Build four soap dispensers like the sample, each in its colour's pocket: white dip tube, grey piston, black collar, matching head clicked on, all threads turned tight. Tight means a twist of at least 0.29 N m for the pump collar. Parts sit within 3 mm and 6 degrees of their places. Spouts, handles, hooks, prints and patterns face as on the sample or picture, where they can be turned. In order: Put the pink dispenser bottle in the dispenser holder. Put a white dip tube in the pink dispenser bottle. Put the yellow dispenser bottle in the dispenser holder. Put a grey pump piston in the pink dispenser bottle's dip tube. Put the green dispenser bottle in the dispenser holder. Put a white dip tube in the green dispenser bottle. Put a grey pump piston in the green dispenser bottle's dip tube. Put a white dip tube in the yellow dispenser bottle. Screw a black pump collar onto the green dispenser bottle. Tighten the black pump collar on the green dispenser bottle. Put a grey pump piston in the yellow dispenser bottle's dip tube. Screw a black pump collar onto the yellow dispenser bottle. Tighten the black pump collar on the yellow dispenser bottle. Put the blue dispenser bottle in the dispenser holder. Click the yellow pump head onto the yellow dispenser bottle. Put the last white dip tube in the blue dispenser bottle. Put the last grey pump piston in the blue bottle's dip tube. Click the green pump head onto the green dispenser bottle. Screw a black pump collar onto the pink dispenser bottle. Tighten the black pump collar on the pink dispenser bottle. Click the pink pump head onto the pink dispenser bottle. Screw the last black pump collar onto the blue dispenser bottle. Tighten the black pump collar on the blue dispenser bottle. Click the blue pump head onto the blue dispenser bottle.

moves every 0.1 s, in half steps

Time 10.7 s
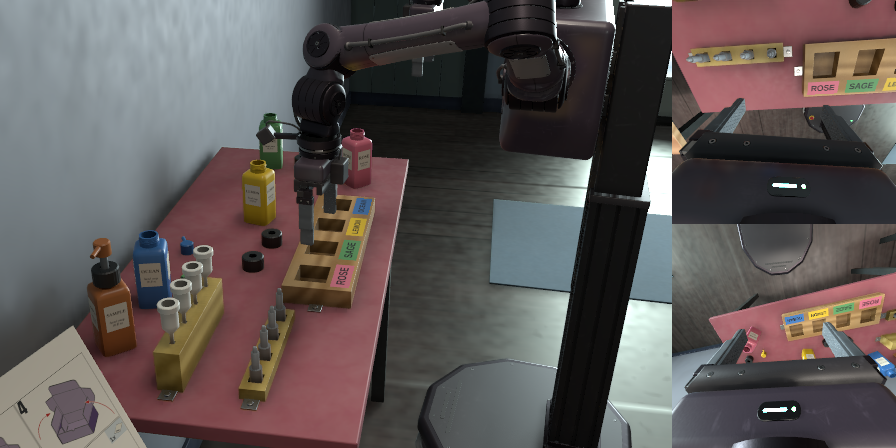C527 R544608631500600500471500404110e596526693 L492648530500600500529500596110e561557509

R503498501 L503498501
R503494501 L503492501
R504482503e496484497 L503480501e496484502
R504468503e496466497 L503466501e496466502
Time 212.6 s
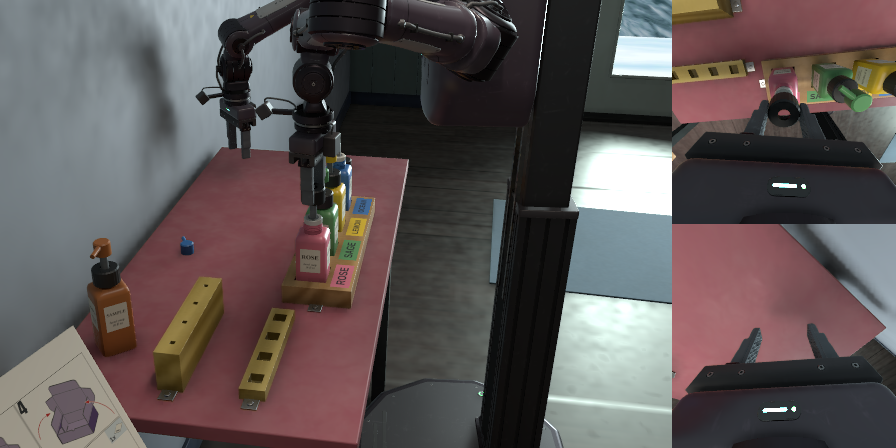C527 R439680696500600500447500585066e505574703 L489647557500600501533499594043e503551489

L504532498
L502532499e486510513
L502532499
L503530501
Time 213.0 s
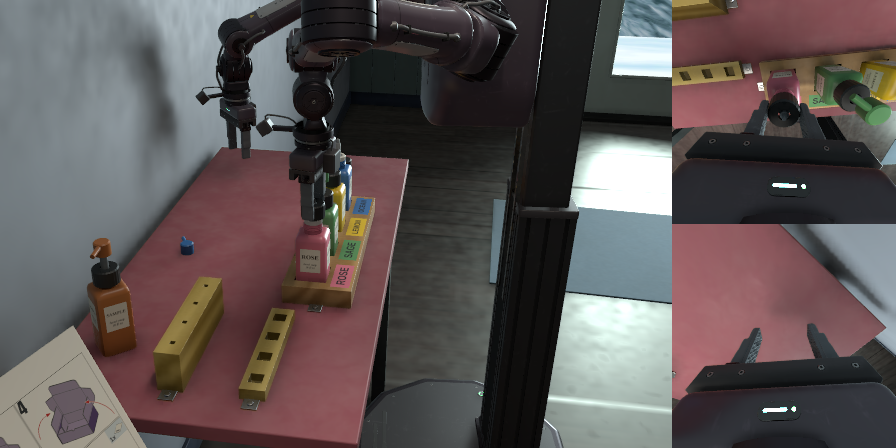C527 R439680696500600500447500585066e505574703 L489655557500600501533499594043e500553491

L502526499500508500500e490528502
L502516499500548500500e493524499
L502504499501592502500
L501498497501610502500
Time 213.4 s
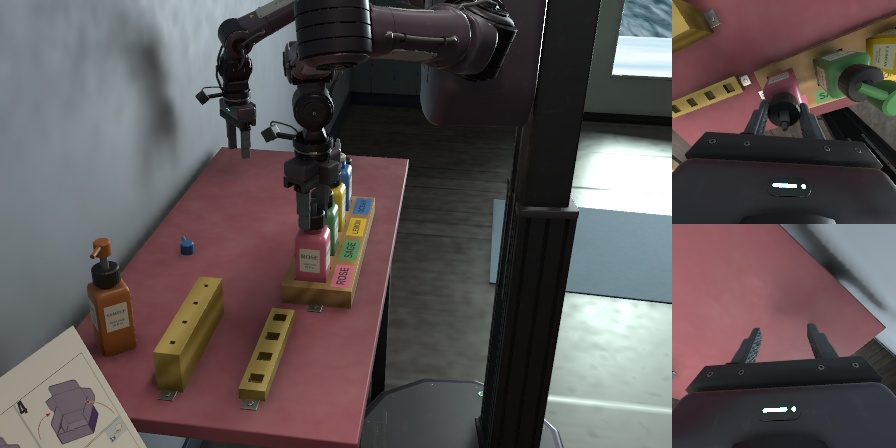C527 R439680696500600500447500585066e505574703 L489659557500600501564500577043e499557491

L502500499501612502500e498488510
L502500499499612503500
L502500499499614503500e498508501
L502500499500614500500
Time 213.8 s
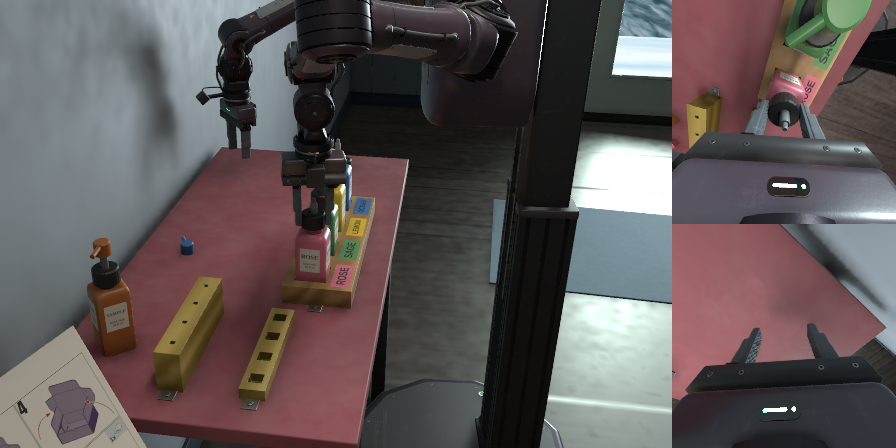C527 R440680696500600500447500585066e505574703 L489659557499600500600501501043e499556491

L500500500500614500500
L502500499501614502500
L503500501501612502500e499504498
L503500501500612500500
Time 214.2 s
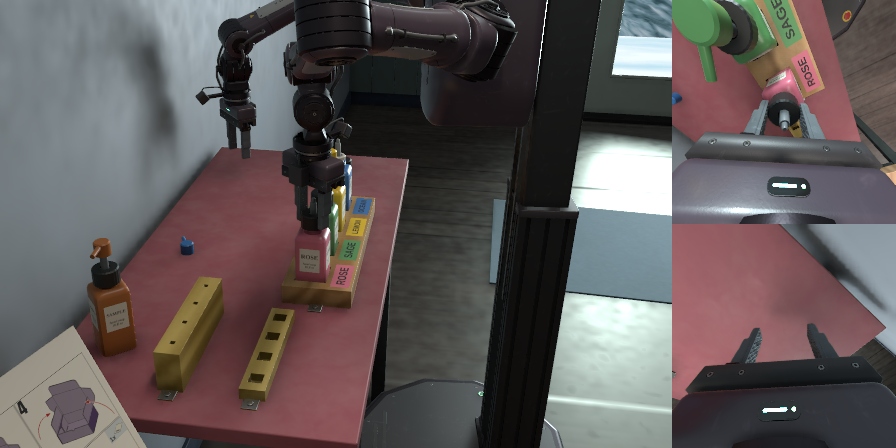C527 R439680696500600500447500585066e505574703 L489659557499600500574501432043e499556491

L503500501500614500500
L503500501502614499500
L503498501502614499500e502508499
L503498501502614499500
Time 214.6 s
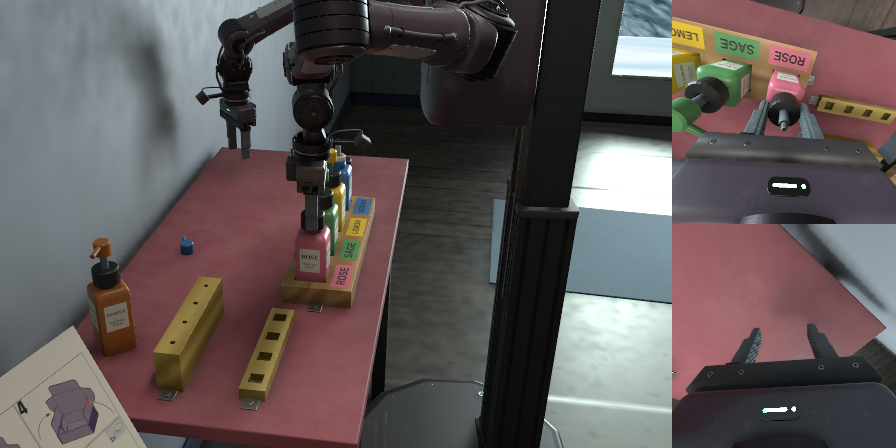C527 R439680696500600500447500585066e505574703 L489659557500600500496500400043e499556492

L504500498501614502500
L504500498501614502500
L504498500500614500500e498504501
L503500501500614500500
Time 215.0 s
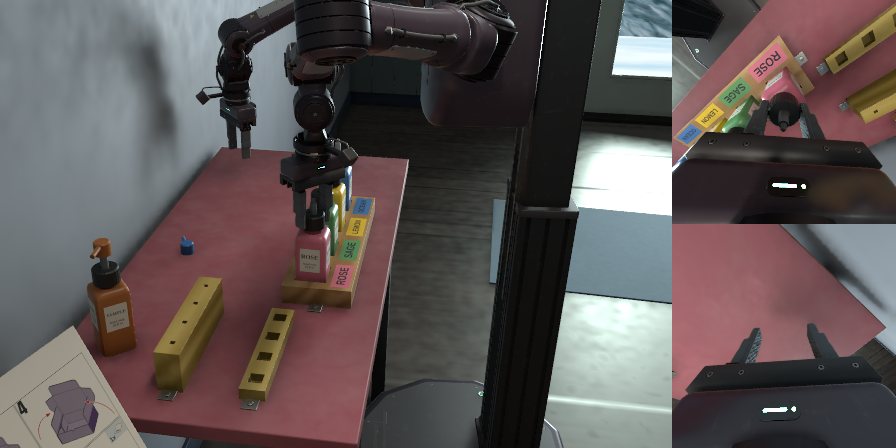C527 R439680696500600500447500585066e505574703 L489659557499600500415499447043e499556492

L504500498500612500500
L504500498500612500500
L504500498500614500500e499506503
L504500498499614498500e497512499
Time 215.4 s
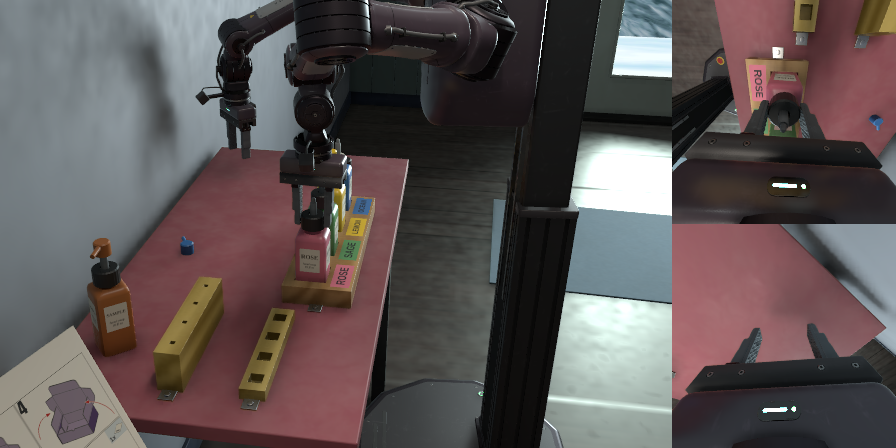C527 R439680696500600500447500585066e505574703 L489660557499600501405499530043e499556492

L504500498499614498500
L504500498500614500500
L504498498500606500512
L502498499500566500500
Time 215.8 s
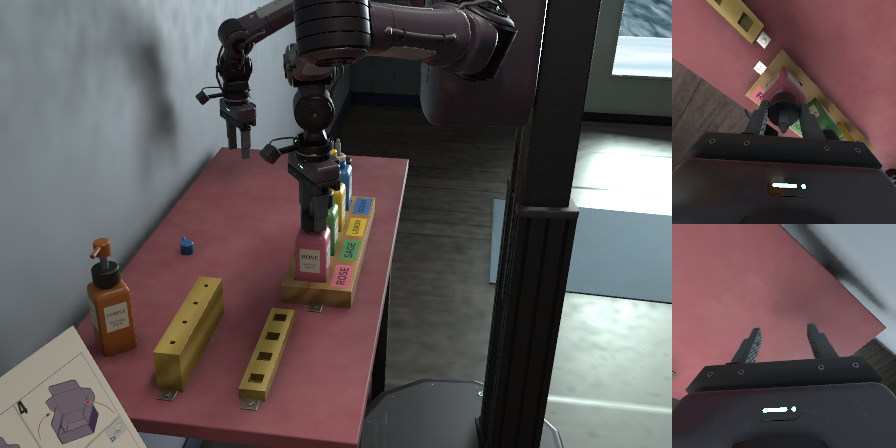C527 R439680696500600500447500585066e505574703 L489660557500600501459499591043e499556492

hold
L502500499500504500500
L502500499500492500500
L502500499500454500500
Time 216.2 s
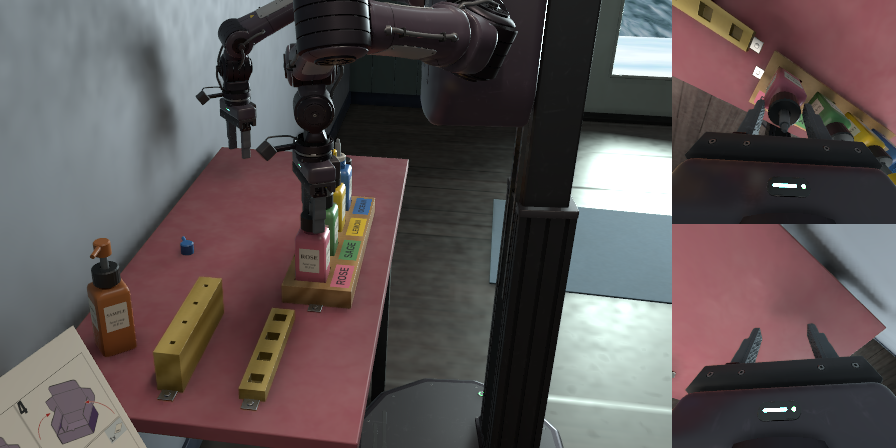C527 R439680696500600500447500585066e505574703 L489660557500600501467499594055e499556492

L502498499500414500500e498506501
L502498499500396500500
L502498499500394500500
L502500499500392500500
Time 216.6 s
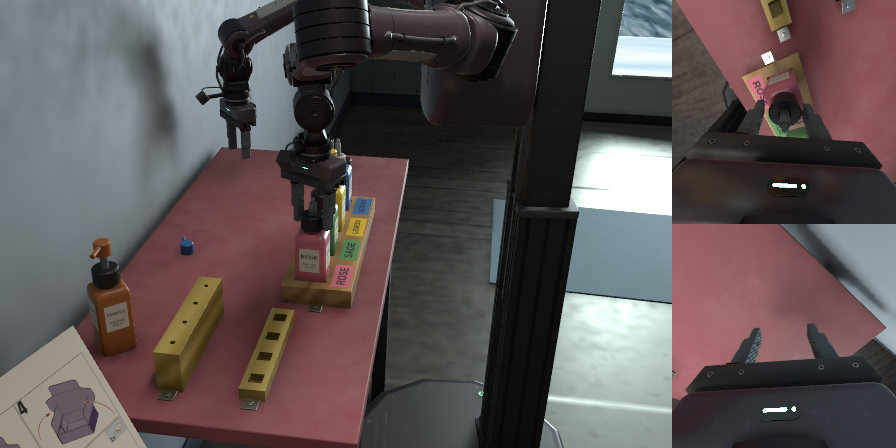C527 R439680696500600500447500585066e505574703 L489660557500600500418500557055e499558491

L501500497500392500500e499510498
L501500497502394499500
L502498499502394499500
L504498498500392500500e498508501
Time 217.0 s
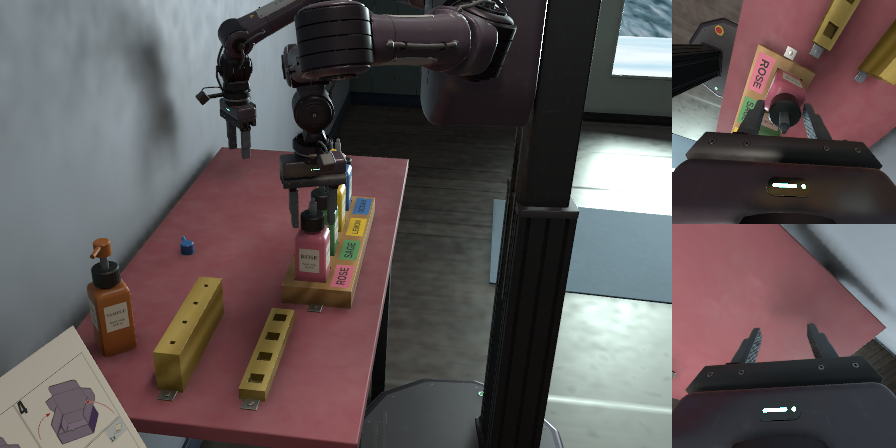C527 R439680696500600500447500585066e505574703 L489660557500600501405500470055e499561490

L502500499500392500500
L503500501500394500500
L502500499500394500500
L502498499500394500500e499506498
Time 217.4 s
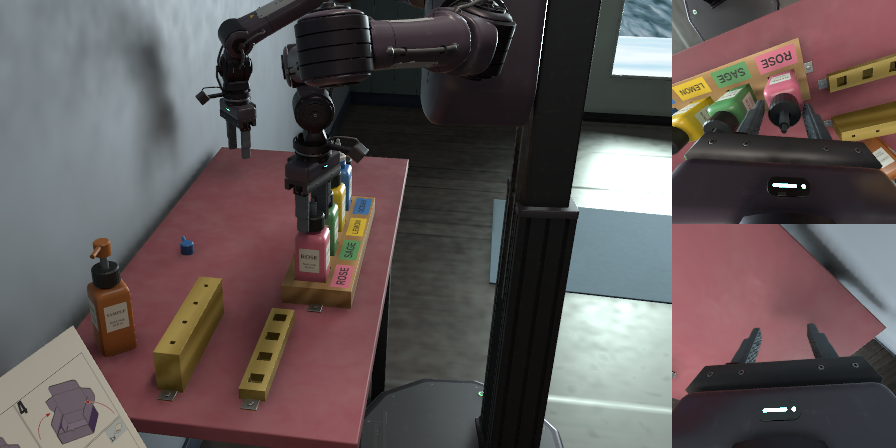C527 R439680696500600500447500585066e505574703 L489660557500600501457500410055e500563489

L502498499500392500500
L502498499500392500500
L502500499500394500500e499506498
L502500499500394500500
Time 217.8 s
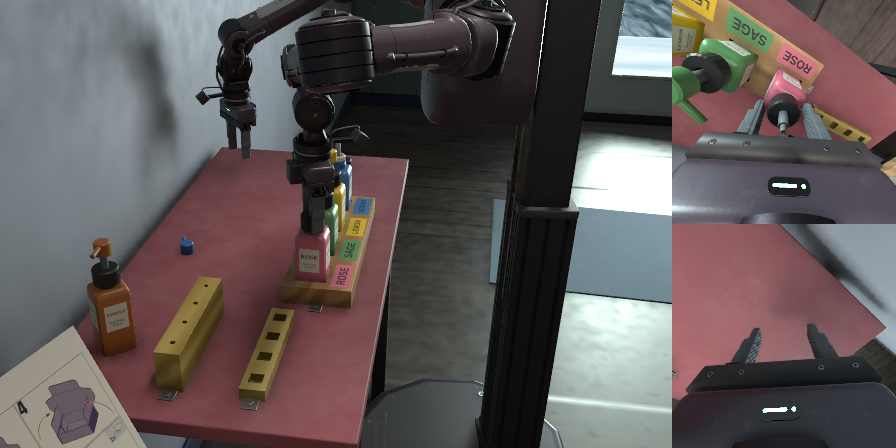C527 R439680696500600500447500585066e505574703 L489660557500600500527501404055e500565489

R502498499 L502498499500392500500
L502498499500392500500
L504500498502394499500e499488503
L504500498502394499500
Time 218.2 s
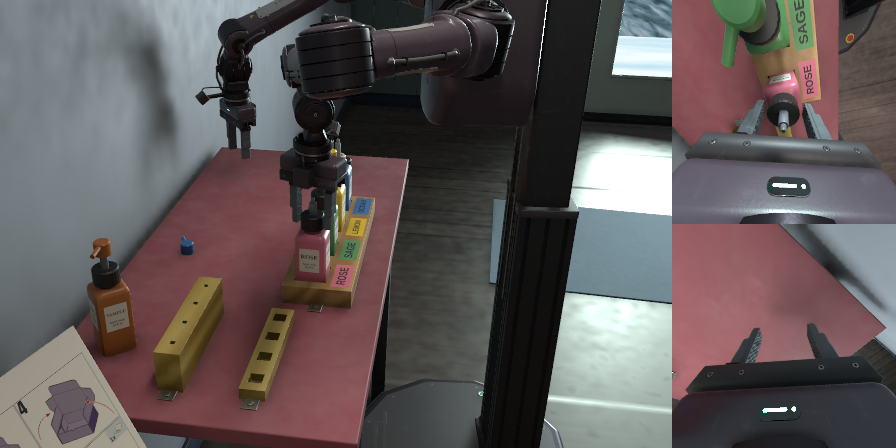C527 R439680696500600500447500585066e505574703 L489660557500600501593500463055e500565488

L502498499500392500500e497498504
L502500499499392498500
L502500499500394500500
L502500499500394500500e498502501
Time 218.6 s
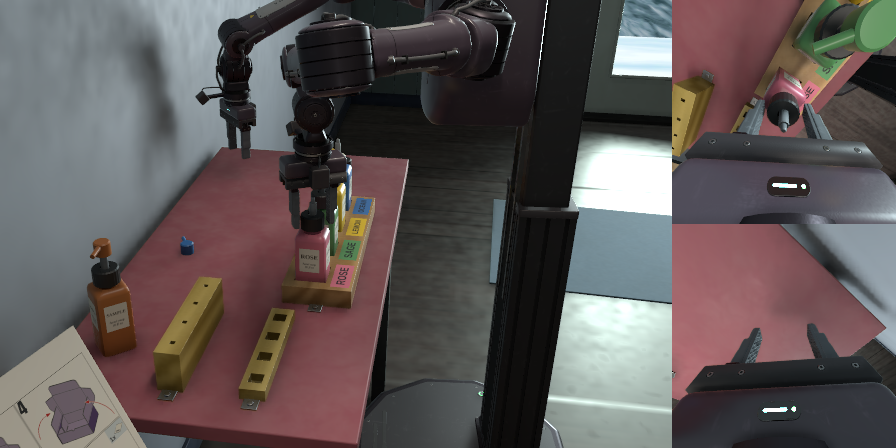C527 R439680696500600500447500585066e505574703 L489660557500600500594500533055e500567488

L502498499502392499500e498482505
L502498499502392499500
L502498499500400500478
L502500499500438500500
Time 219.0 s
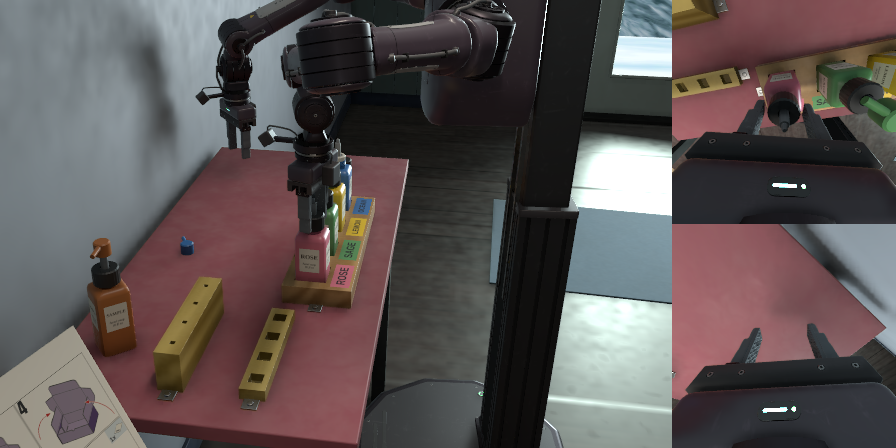C527 R439680696500600500447500585066e505574703 L489660557500600500533500594055e500566488

hold
hold
L502498499500500500500
hold
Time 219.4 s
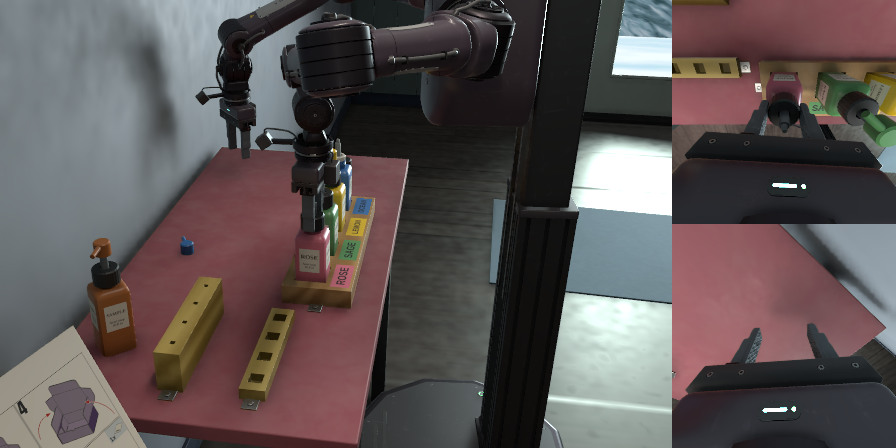C527 R439680696500600500447500585066e505574703 L489660557500600501524500597043e500566488

hold
hold
L504500498500522500500
L504500498500558500500
L502502499500582500500
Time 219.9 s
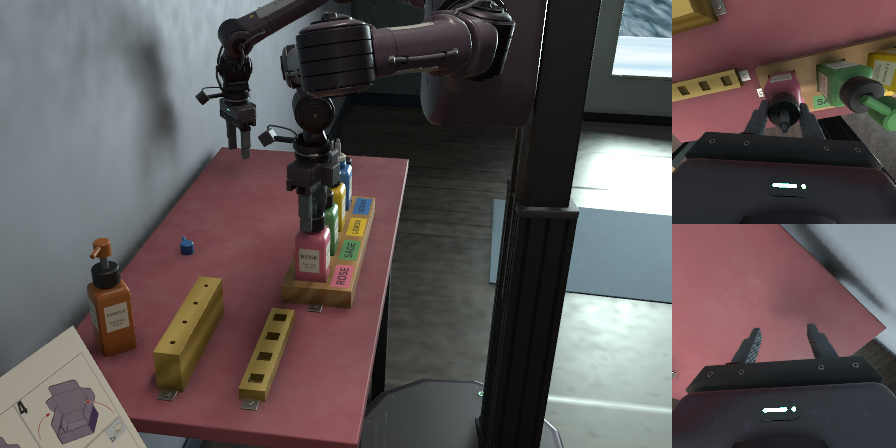C527 R439680696500600500447500585066e505574703 L489660557500600501543500590043e500566488

L502502499500590500500
L502502499500592500500
L502502499500592500500
L502502499500590500500
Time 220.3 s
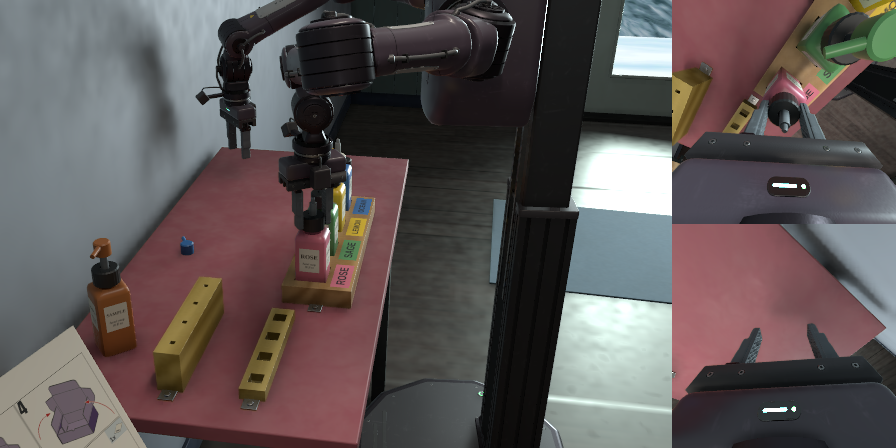C527 R439680696500600500447500585066e505574703 L489660557500600501594500534043e500566488

L504502498500590500500
L504502500501592502500
L504502500501592502500
L503502501500592500500
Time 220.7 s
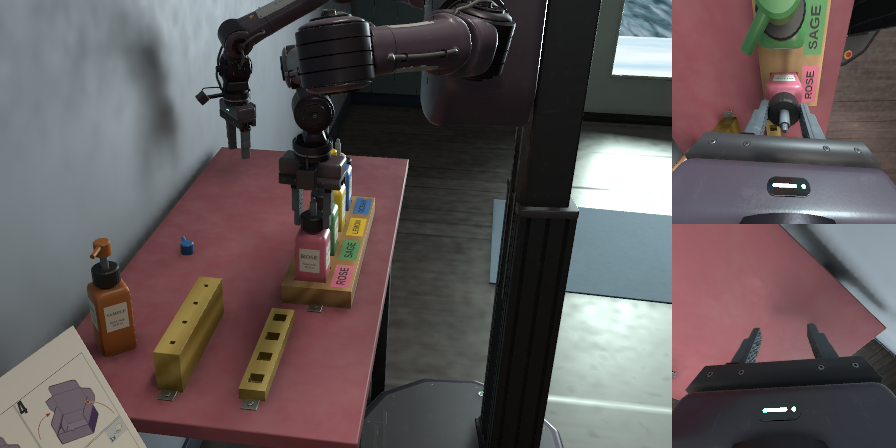C527 R439680696500600500447500585066e505574703 L489660557500600501594500466043e500565488

L503500501500592500500
L504500498501590502500
L504502498501590502500
L502502499500592500500
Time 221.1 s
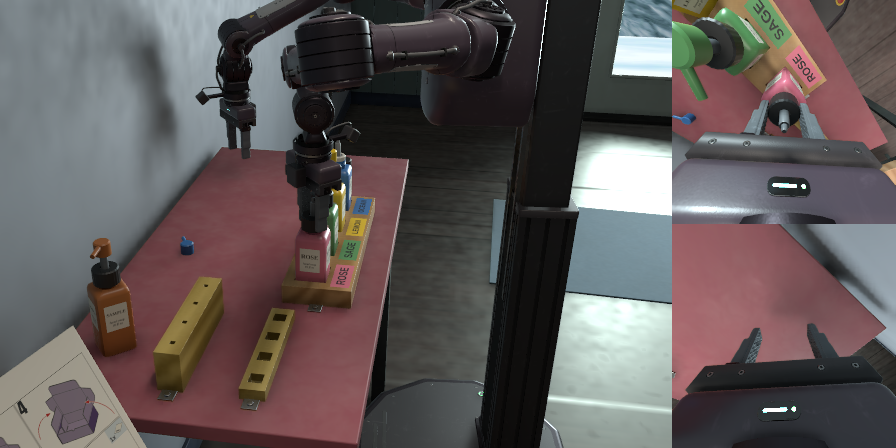C527 R439680696500600500447500585066e505574703 L489660557500600500550500414043e500564489

L502500499500592500500
L504500498500592500500
L504502498500592500500
L502502499500590500500
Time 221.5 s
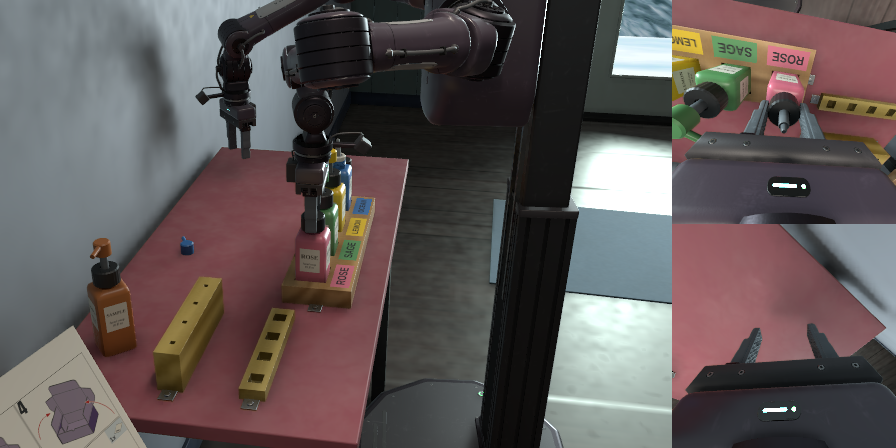C527 R439680696500600500447500585066e505574703 L489660557500600500491500400043e499564489

L502502499500590500500
L504502498500572500500
L504502498502548499500
L504502498502534499500
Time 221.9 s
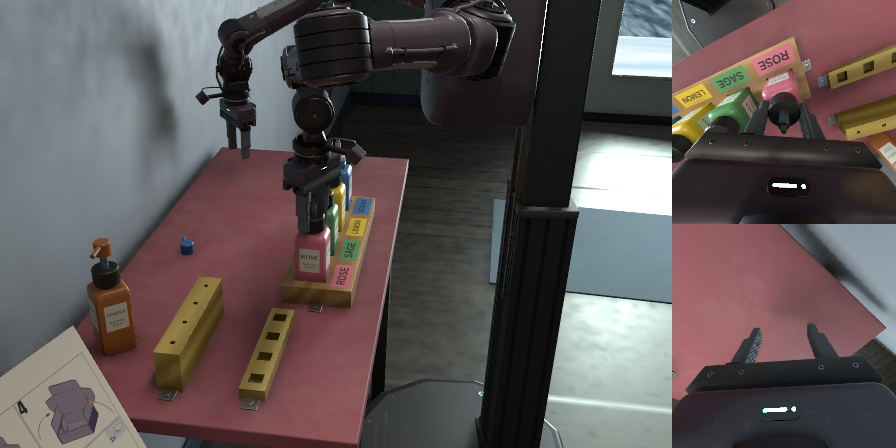C527 R439680696500600500447500585066e505574703 L489660557500600500442500419043e499563489

L504502498500530500500
L504502498500530500500
L504502498502528499500
L504502498502528499500
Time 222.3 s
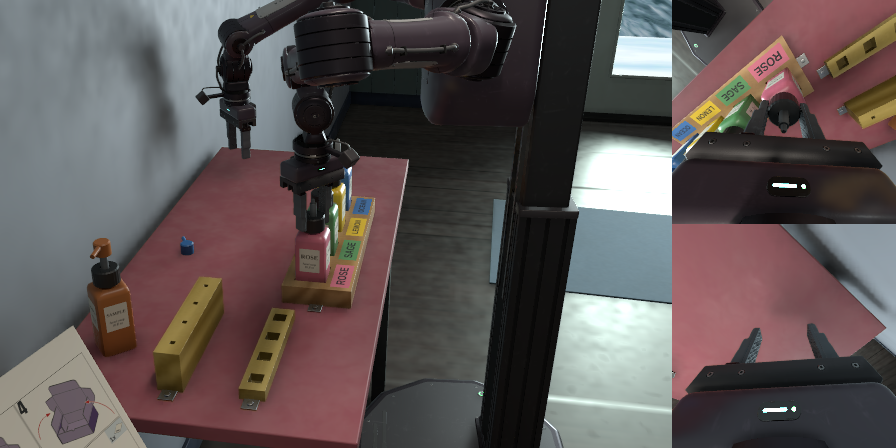C527 R439680696500600500447500585066e505574703 L489660557500600500423500436043e499563489

L504502498500530500500
L504502498500530500500
L502500499500496500500
hold
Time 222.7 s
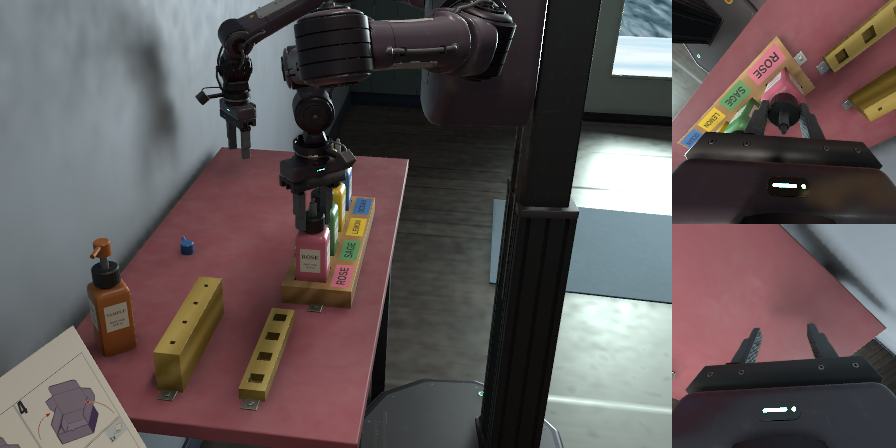C527 R439680696500600500447500585066e505574703 L489660557500600500420500441042e499563489

hold
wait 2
L502498499500504500500
L502498499500508500500
L502498499500512500500
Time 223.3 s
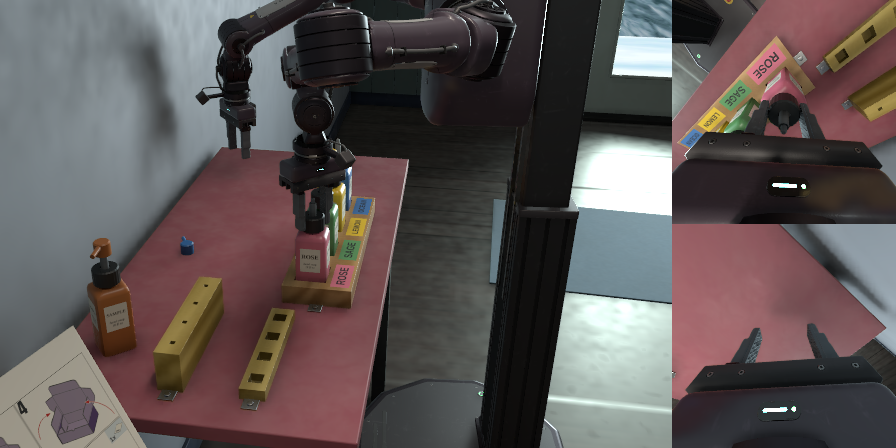C527 R439680696500600500447500585066e505574703 L489660557500600500418500443042e499563489

L502498499500512500500
hold
hold
L502500499500506500500
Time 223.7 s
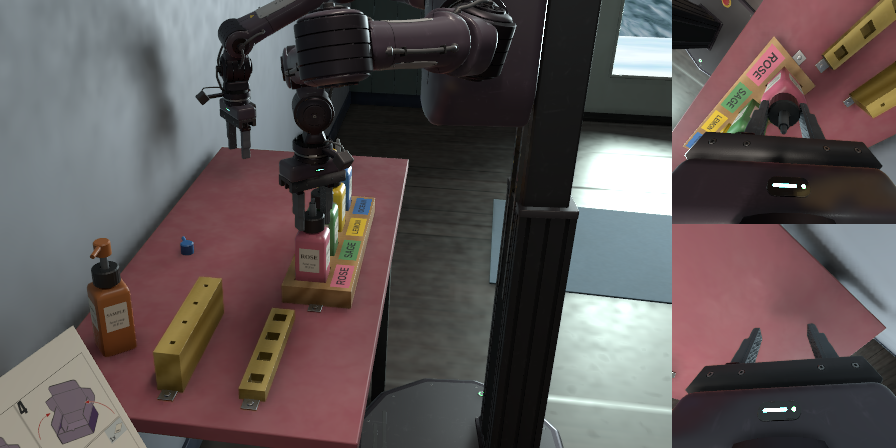C527 R439680696500600500447500585066e505574703 L489660557500600500416500446042e499563489

L502500499500508500500
hold
hold
L504500498500504500518
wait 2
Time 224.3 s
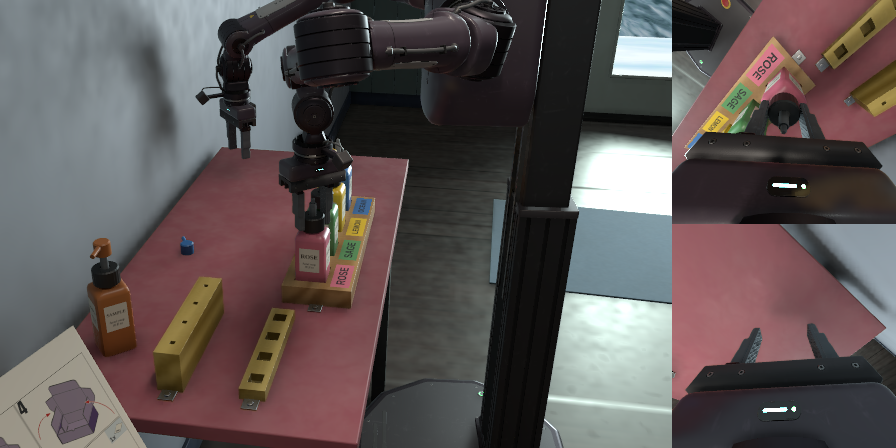C527 R439680696500600500447500585066e505574703 L489660557500600500415500448042e499563489

hold
L502498499
hold
L502496499
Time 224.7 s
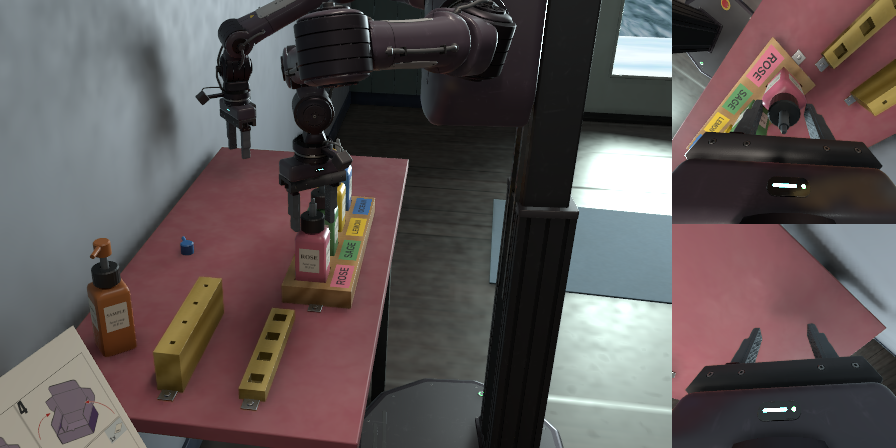C527 R439680696500600500447500585066e505574703 L489660557500600500414500449060e499563489

L502480499
L502456499
L502428499e515452495
L498412492500498500500e527424496
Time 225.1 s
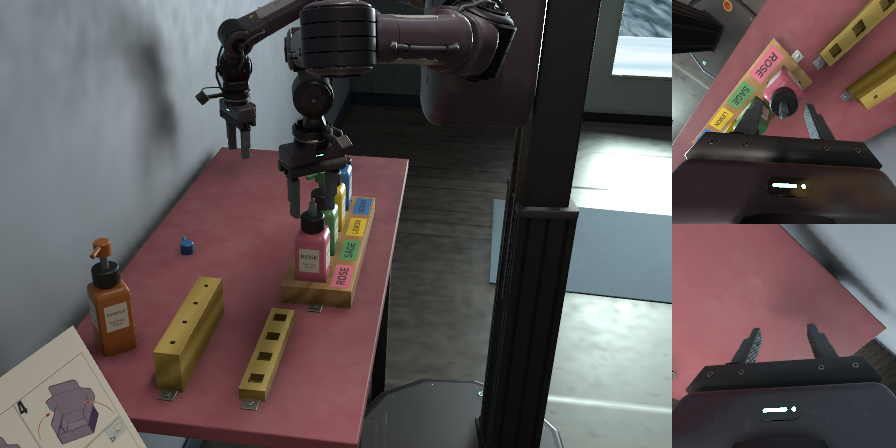C527 R439680696500600500447500585066e505574703 L489651557500600500414500449060e502557488

L486426460500482500500e552440474
L473452424500462500500e569486448
L465482402500446500500e570524441
L460506391500436500489e564538448
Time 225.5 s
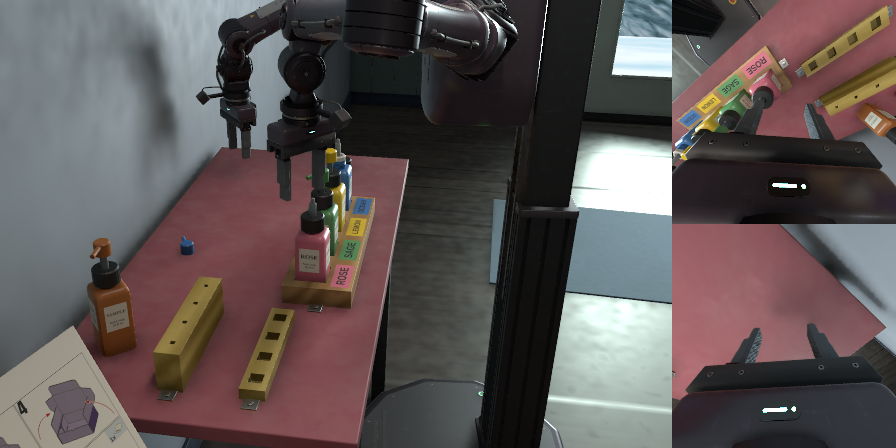C527 R440680696500600500447500585066e505574703 L484640543499600501430500429060e516552478

L457518390500428500500e558540458
L458520391498422501500
L460522391497416499500
L460524391497412499500
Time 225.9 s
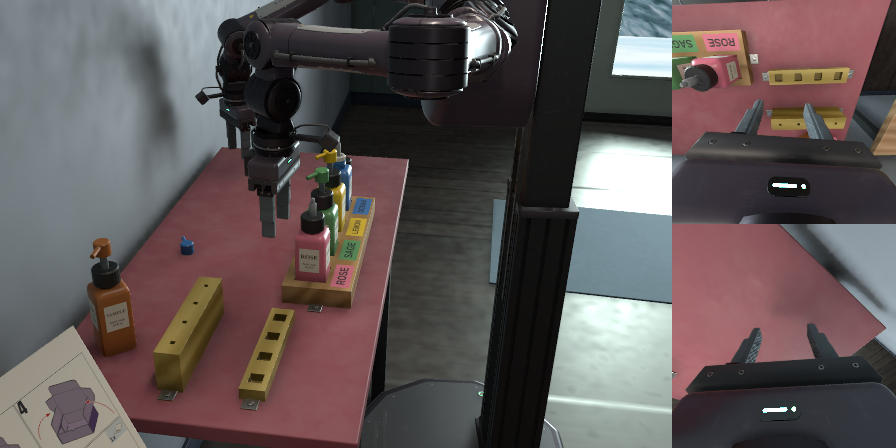C527 R439680696500600500447500585066e505574703 L474644519500600501481501402051e528561470

L460524391498410501500
L459526393498410501500
L459526393498410501500e496502502
L459526393498412501500
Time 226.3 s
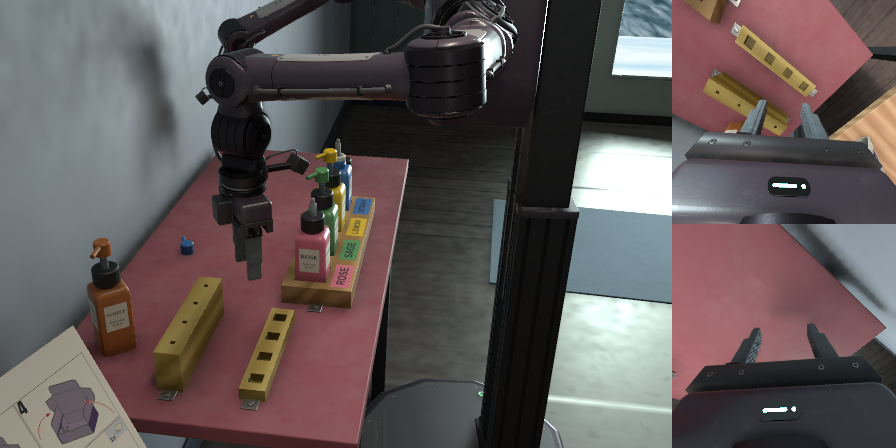C527 R439680696500600500447500585066e505574703 L465650495501600501548500412049e532565469

L457526394498416501500
L459526393498420501500
L458526396498426501500
L460526400498434501500
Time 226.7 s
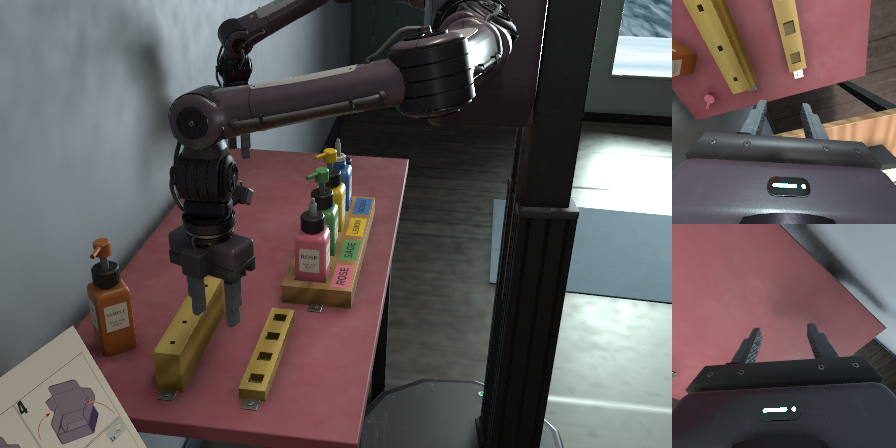C527 R439680696500600500447500585066e505574703 L457655474500600501587500451049e527566470

L464520413498448501500
L470516430498464501500
L480512452496478502500
L488506470498486501500
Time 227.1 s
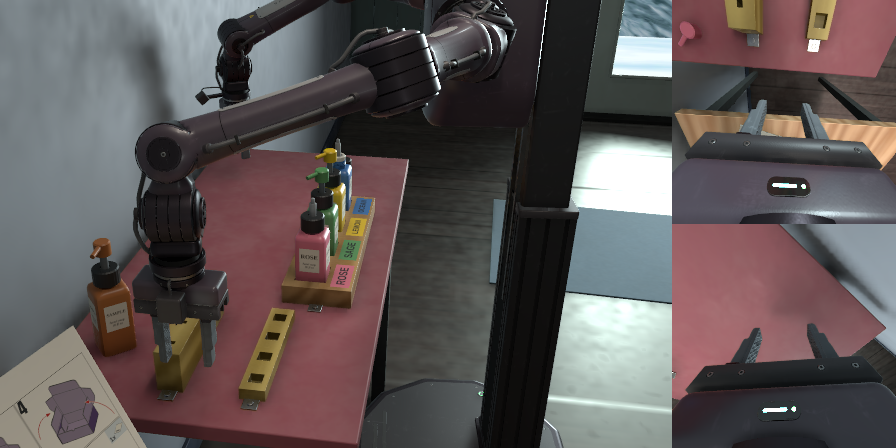C527 R439680696500600500447500585066e505574703 L450661455500600500599500486049e518567475

L494502483498492501500
L498500492498496501500
hold
L501498502
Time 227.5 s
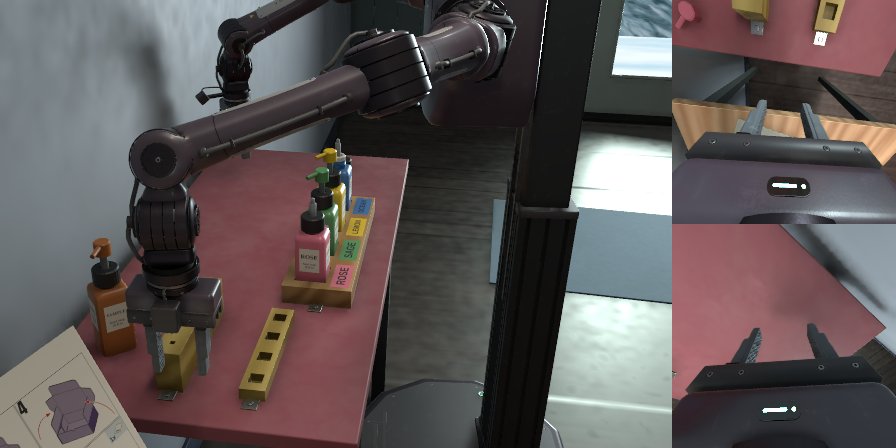C527 R439680696500600500447500585066e505574703 L448661452500600500599500490049e515567476

hold
hold
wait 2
L504498503
L504498505
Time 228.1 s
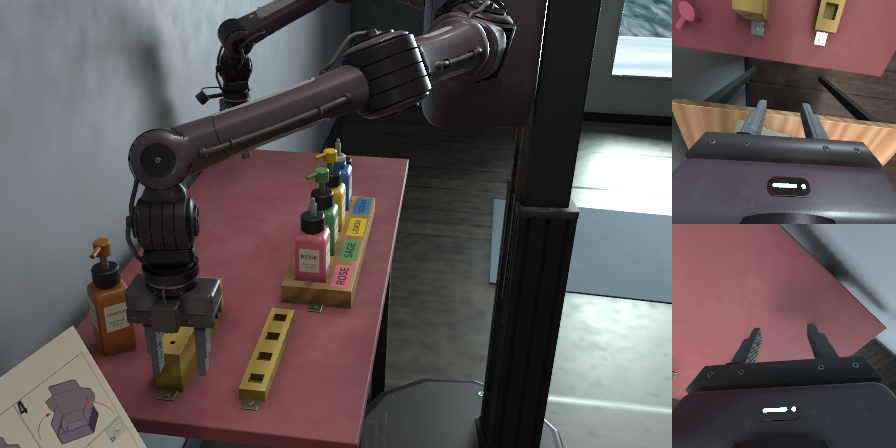C527 R439680696500600500447500585066e505574703 L448661452500600500599500490049e515567476

hold
L504496503
hold
hold
B499502496
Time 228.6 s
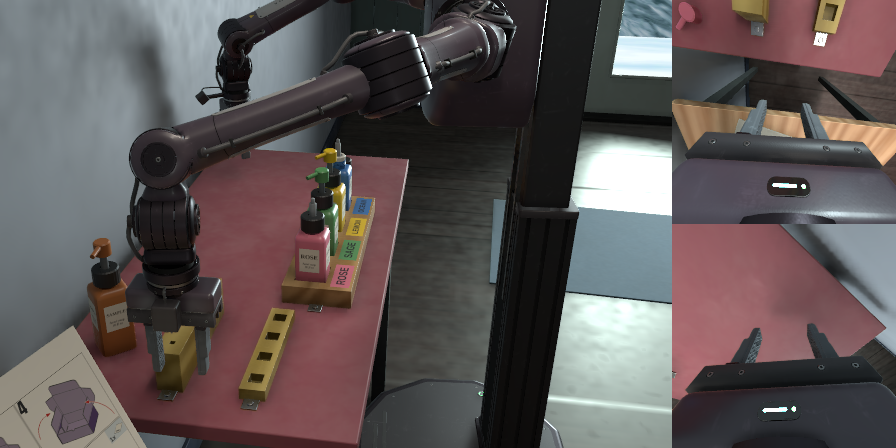C527 R439680696500600500447500585066e505574703 L448661452500600500599500490049e515567476

B496508485
B492516470
B488524456
B486531444
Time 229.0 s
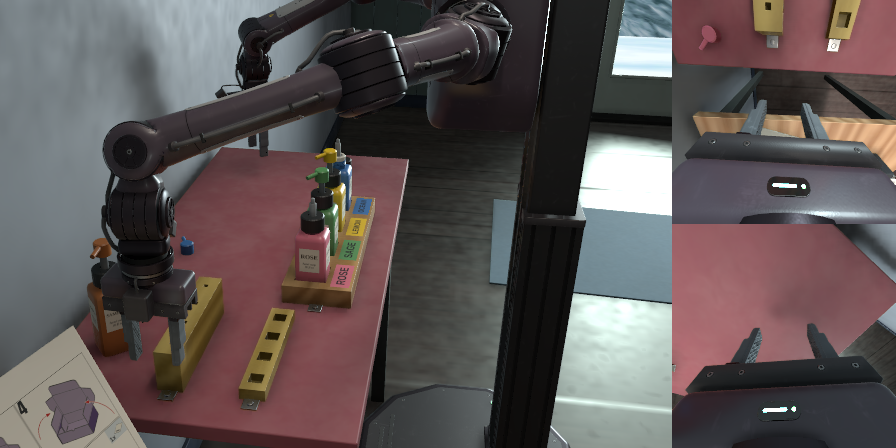C527 R451681701500600500454500589066e517574702 L439661457500600499598500481049e509567474

B484536436
B483538432
B483537432
B485535435
